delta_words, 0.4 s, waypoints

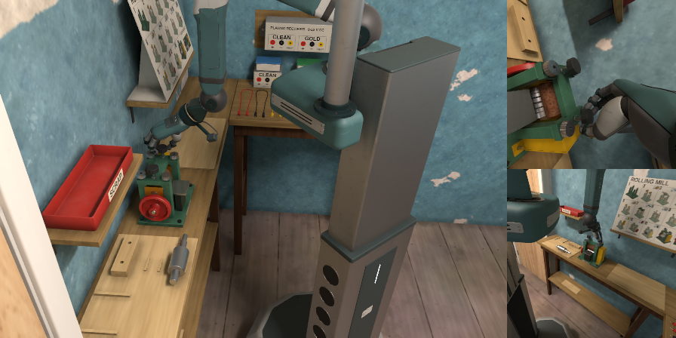R -252 702 1084, -28 89 37, -92 -14 -36, 27, tips 12 25 124, 24 66 124, 6 68 126. Base. Camera 890, 1 58 81, 100 -2 0

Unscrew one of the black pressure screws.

R left 1 away 1 tipaway 0 open 13t503495500i499508501m501506499
